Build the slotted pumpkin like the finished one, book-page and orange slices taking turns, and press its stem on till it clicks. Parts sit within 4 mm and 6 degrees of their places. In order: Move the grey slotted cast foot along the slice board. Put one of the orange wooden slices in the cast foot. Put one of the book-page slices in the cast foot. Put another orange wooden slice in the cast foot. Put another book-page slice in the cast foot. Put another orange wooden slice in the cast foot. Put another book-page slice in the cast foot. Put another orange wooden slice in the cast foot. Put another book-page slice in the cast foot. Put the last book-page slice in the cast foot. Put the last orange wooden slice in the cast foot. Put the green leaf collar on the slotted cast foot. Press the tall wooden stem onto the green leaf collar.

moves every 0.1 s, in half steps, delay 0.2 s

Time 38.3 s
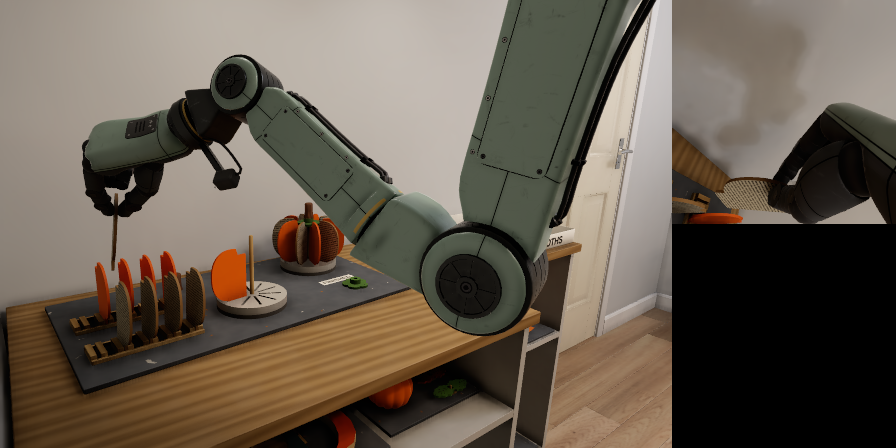C514 R426535410462576553409477466000t520547649i522566650m508553580r487550572e537538352

R565500540503530490500
R568510543503532490500
R564522542505532491500
R557532541505530494500
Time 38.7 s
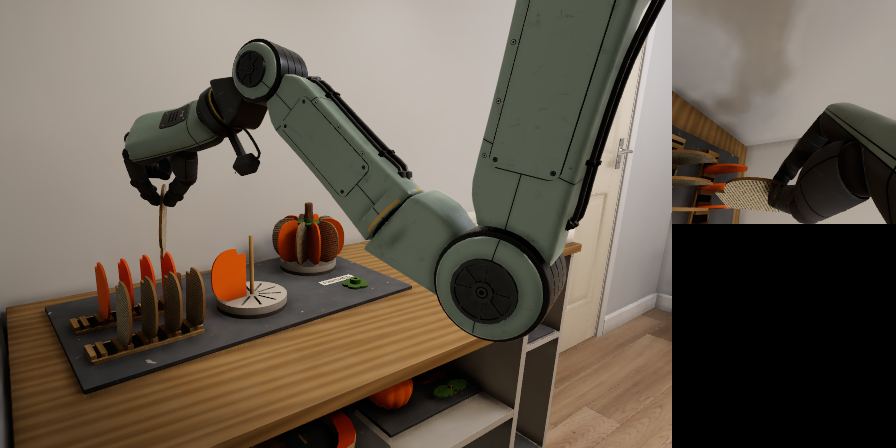C514 R443534420481577560402484489000t520547649i522566650m508553580r487550572e542538350

R548544539504526495500
R541552539504524498500
R532564539506524499500
R527574540504522501500
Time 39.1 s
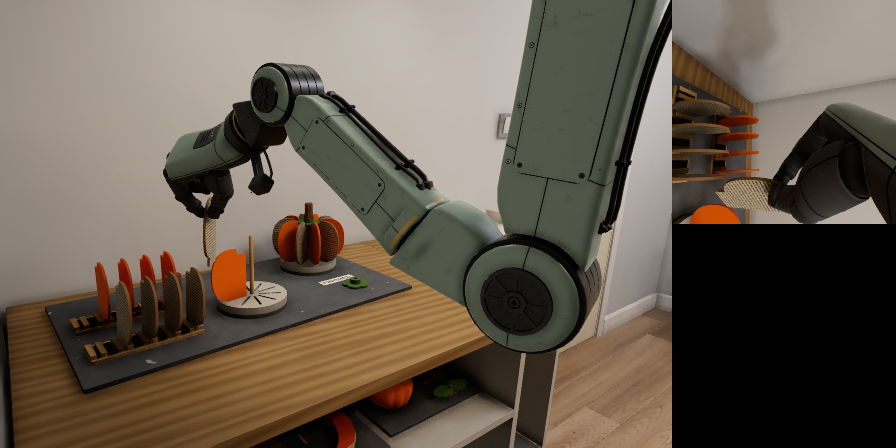C514 R453542428495576564401487507000t520547649i522566650m508553580r487550572e547539347

R520570539503514503500
R513560534503508503500
R507546526
R503530518
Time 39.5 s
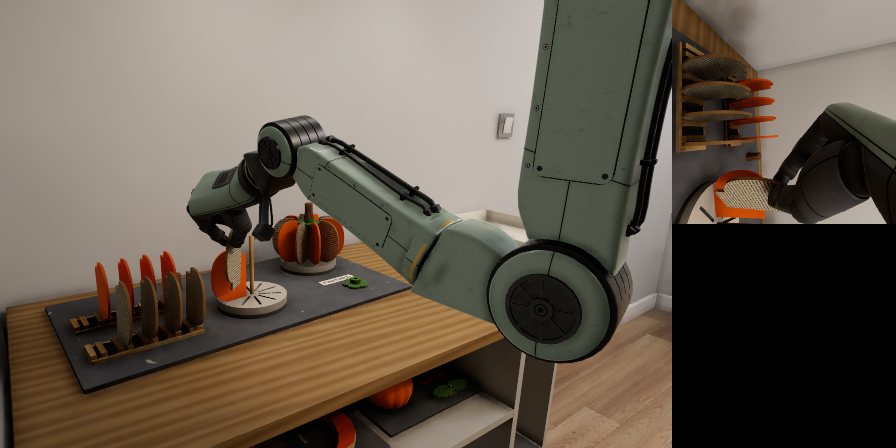C514 R459558437503575566403485521000t520547649i522566650m508553580r487550572e551539343

R501514508
R500504503
hold
hold
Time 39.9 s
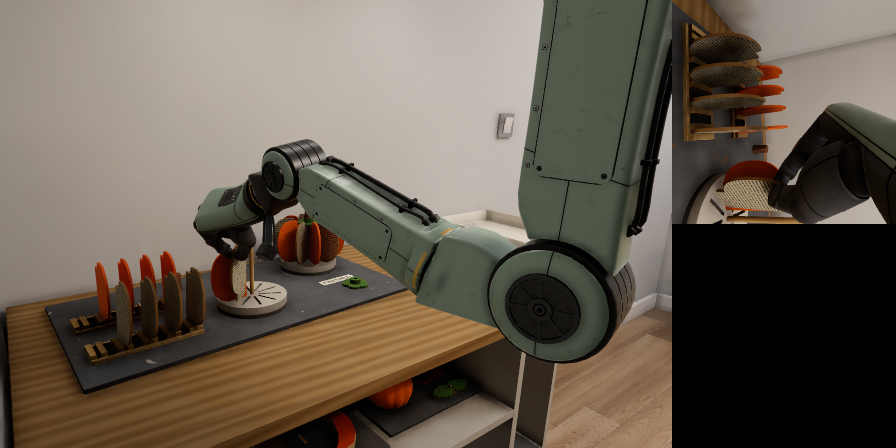C514 R460562440503574567403485521000t520547649i522566650m508553580r487550572e551539343

R501504506501502496500
R500506513502504491500
R497506513501502493500
R498508509499500494500
